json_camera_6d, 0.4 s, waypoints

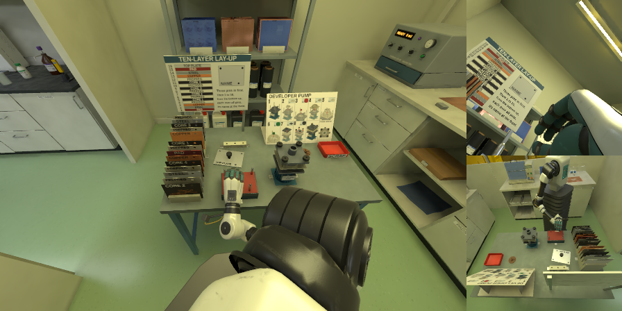R -11 79 725, 6 -50 87, -2 -87 -50, 7, tips 15 36 125, 21 58 125, 4 58 125, -13 58 121, -27 60 109. Base. Head -52 46. Camera 706, 0 -70 -72
{"arm": {"position": [-0.011, 0.079, 0.725], "rotation": [-0.998, -0.013, 0.063, -0.020, -0.867, -0.497], "gripper": 0.007, "thumb": [0.015, 0.036, 0.125], "index": [0.021, 0.058, 0.125], "middle": [0.004, 0.058, 0.125], "ring": [-0.013, 0.058, 0.121], "little": [-0.027, 0.060, 0.109]}, "base": [0.000, 0.000, 0.000], "head": [-0.902, 0.799]}

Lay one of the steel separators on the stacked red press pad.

{"arm": {"position": [-0.079, -0.065, 0.753], "rotation": [-0.999, -0.053, 0.010, 0.048, -0.957, -0.287], "gripper": 0.007, "thumb": [0.015, 0.036, 0.124], "index": [0.021, 0.058, 0.125], "middle": [0.004, 0.058, 0.126], "ring": [-0.013, 0.058, 0.121], "little": [-0.027, 0.060, 0.109]}, "base": [0.000, 0.000, 0.000], "head": [-0.901, 0.799]}
